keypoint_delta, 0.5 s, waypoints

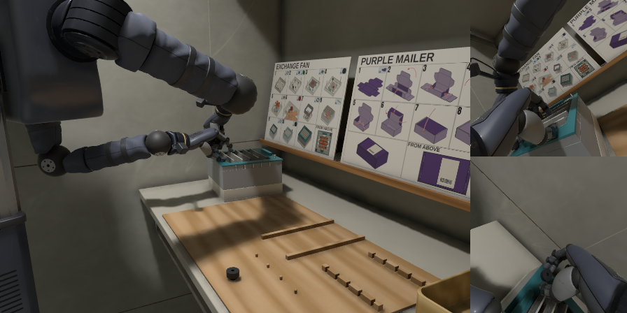R -83 248 1257, 1 100 0, -55 1 83, 27, tips 15 26 125, 24 68 125, 7 68 126, -10 40 64, -22 40 57. L -36 243 1132, 63 69 36, -59 73 -35, 11, tips 15 -29 124, 15 -66 125, 6 -44 74, -10 -40 66, -21 -40 59. Base. Camera 1189, -1 22 98, 100 3 0

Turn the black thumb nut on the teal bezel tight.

R501501502491500522506499477t500506500i500493500m500495500r500500501l501499502 L501508501484517493510488508t499520502i500500500m500500500r500500500l500500500 B500500500
